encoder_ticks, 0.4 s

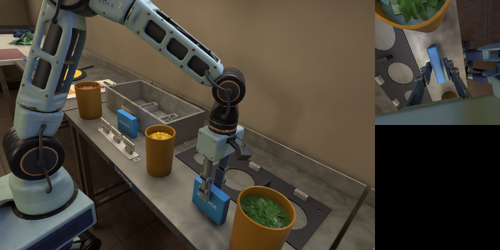R joints 11 18 -46 110 15 59 36, 301 -330 79, 0 0 -100, -98 18 0, 37. Torso joints 227. Base. Camera -127 -538 509, 72 51 -47, 61 -79 8
2172,2249,1519,3296,2215,2717,2463,37,227,0,0,2048

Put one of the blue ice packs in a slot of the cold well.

2176,2256,1523,3304,2222,2703,2456,37,227,0,0,2048
